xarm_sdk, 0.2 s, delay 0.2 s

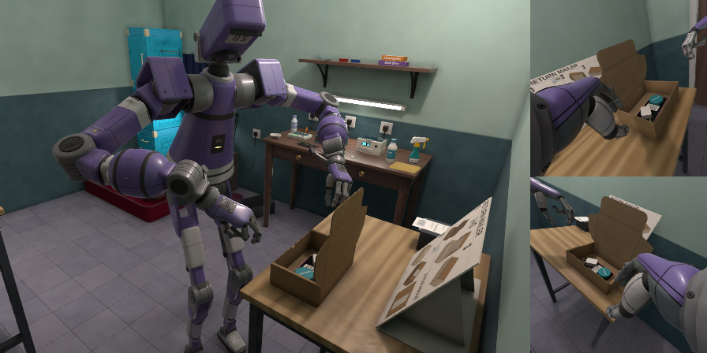R 432 -159 955, -11 29 -95, 82 57 8, 50, tips 15 14 124, 24 79 125, 7 79 125, -10 40 67. L 430 199 950, 18 -39 -90, -89 33 -32, 36, tips 15 -23 124, 24 -73 125, 6 -73 125, -10 -40 65. Base. Camera 1042 -592 1429, -72 59 -38, 62 78 5
right.set_servo_cartesian([432.4, -158.7, 955.0, 175.0, -17.5, 126.6])
right.set_gripper_position(446)
right.move_thumb(15.4, 13.9, 124.5)
right.move_index(23.7, 79.4, 125.4)
right.move_middle(6.6, 79.3, 125.1)
right.move_ring(-9.9, 40.3, 66.6)
left.set_servo_cartesian([429.6, 199.4, 950.5, -160.4, -16.8, -116.1])
left.set_gripper_position(316)
left.move_thumb(15.2, -22.6, 124.2)
left.move_index(23.7, -73.4, 125.0)
left.move_middle(6.4, -73.3, 124.8)
left.move_ring(-10.0, -40.4, 65.4)
base.move(0.0, 0.0, 0.0)

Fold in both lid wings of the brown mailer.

right.set_servo_cartesian([513.2, -150.3, 974.6, 172.9, -33.8, 115.4])
right.set_gripper_position(332)
right.move_thumb(15.5, 20.1, 124.5)
right.move_index(23.8, 71.4, 125.4)
right.move_middle(6.6, 71.1, 125.1)
right.move_ring(-9.9, 40.4, 66.8)
left.set_servo_cartesian([459.6, 218.4, 967.7, -160.6, -31.3, -102.4])
left.set_gripper_position(289)
left.move_thumb(15.1, -25.2, 123.9)
left.move_index(23.7, -72.2, 125.7)
left.move_middle(6.3, -72.0, 125.5)
left.move_ring(-10.0, -40.4, 65.9)
